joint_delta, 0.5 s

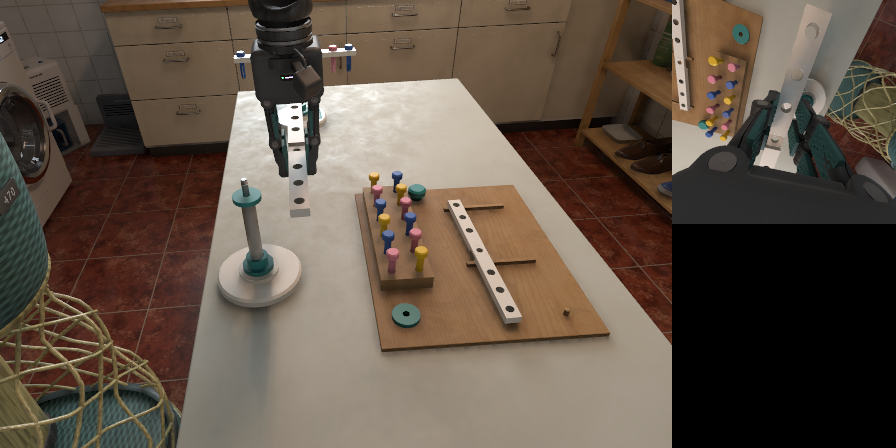R joints 149 18 39 115 -40 -56 145, 618 -41 256, 1 0 -100, -100 1 -1, 24. Torso joints 588. Base. Camera 624 -602 573, 6 78 -62, 99 -10 -2

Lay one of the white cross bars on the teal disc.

R542511496600496548541476 B500500500
